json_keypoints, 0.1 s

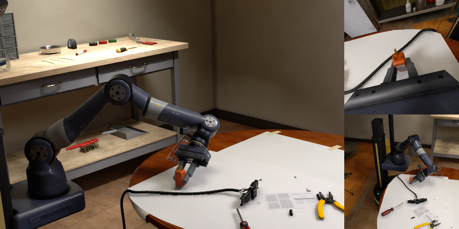R 302 -476 784, -79 -19 -58, -23 97 0, 27. Camera -827 -1722 1503, 64 72 -28, 74 -67 -4
{"arm": {"points": [397.4, -453.5, 852.9, 307.6, -499.2, 783.5, 296.6, -453.3, 783.6]}}

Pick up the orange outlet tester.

{"arm": {"points": [398.1, -452.9, 847.2, 304.7, -486.1, 778.8, 299.8, -465.7, 778.8]}}
